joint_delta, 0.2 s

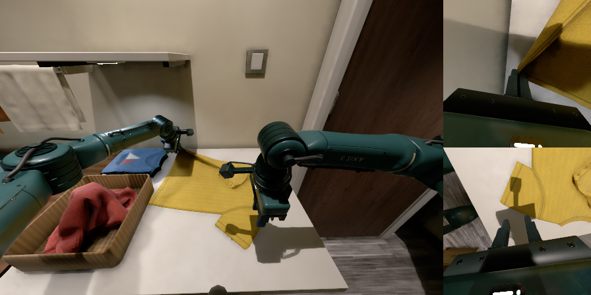R joints 94 37 -82 127 -87 96 0, 342 -98 99, 9 1 -100, 100 1 9, 32. L joints 89 22 -97 50 78 -53 -61, 737 192 47, 57 -5 -82, -82 8 -57, 2. Torso joints 257. Base. Head -1 31. Camera 119 -2 428, 85 -2 -52, -2 -100 0

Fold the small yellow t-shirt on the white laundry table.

L513509504517506476502499 B500500500
